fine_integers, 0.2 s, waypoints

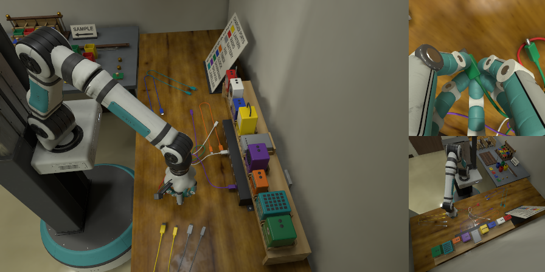R 494 -271 54, -1 -3 -100, 16 99 -3, 14, tips 0 -24 147, 14 -4 149, 6 8 147, -7 8 147, -14 -4 150. Base. Camera 509 -710 906, 9 62 -78, 99 -13 1
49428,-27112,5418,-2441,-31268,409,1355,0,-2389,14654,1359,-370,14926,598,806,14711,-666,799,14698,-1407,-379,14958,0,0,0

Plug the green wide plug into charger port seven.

49425,-27109,5524,-2441,-31331,247,42,0,-1389,14154,-641,230,13726,-302,-394,13811,234,-401,13798,593,221,13758,-7,-35,0
